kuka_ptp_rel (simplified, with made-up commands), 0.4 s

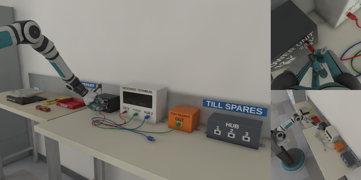R joints -6 66 73 -77 33 -95, 822 -47 39, 52 -48 -71, -79 6 -61, 16, tips 0 31 92, -9 0 128, 6 1 138, -8 7 142, 17 7 110. Torso joints 776. Base. Camera -209 -830 438, 87 45 -21, 46 -89 0

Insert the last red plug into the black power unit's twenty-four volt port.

PTP_REL {A1 0.07, A2 0.52, A3 -1.24, A4 1.13, A5 0.13, A6 -1.40}
GRIP(12.1)
SET_middle({middle_x 8.7, middle_y 4.0, middle_z 6.2})
SET_ring({ring_x -5.1, ring_y 7.1, ring_z 4.2})
SET_base({forward -0.7, left 0.0, turn_left 0.00})
